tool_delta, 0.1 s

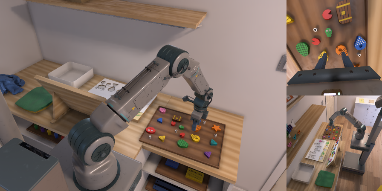R 308 801 815, 0 100 0, 53 0 85, 48. Base. Camera 861, 1 59 80, 100 -2 0

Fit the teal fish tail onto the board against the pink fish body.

R442489501500500467500 B500500500
